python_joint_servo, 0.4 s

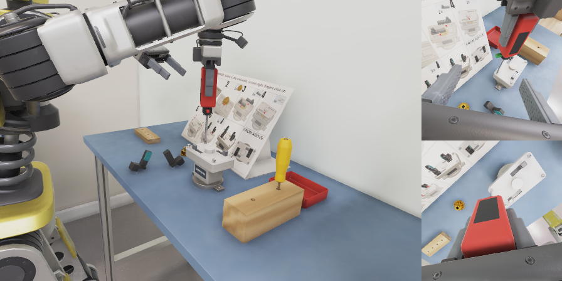R joints 110 7 -99 76 -69 89 -89, 457 21 1104, 0 0 -100, -40 -92 0, 42. L joints 114 80 -108 132 102 -34 -6, 412 153 1133, 49 -69 -53, -82 -57 -1, 84. Torso joints 455. Base. Camera 46 -682 1256, 49 80 -35, 86 -50 6
right.servo_j([1.926, 0.119, -1.724, 1.330, -1.202, 1.553, -1.551])
right.gripper.move(0.042)
left.servo_j([1.994, 1.392, -1.882, 2.306, 1.776, -0.591, -0.100])
left.gripper.move(0.084)
torso.move(0.455)
base.move(0.000, 0.000, 0.000)

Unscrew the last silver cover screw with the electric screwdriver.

right.servo_j([1.912, 0.122, -1.732, 1.336, -1.212, 1.537, -1.551])
right.gripper.move(0.032)
left.servo_j([1.992, 1.390, -1.882, 2.301, 1.783, -0.590, -0.106])
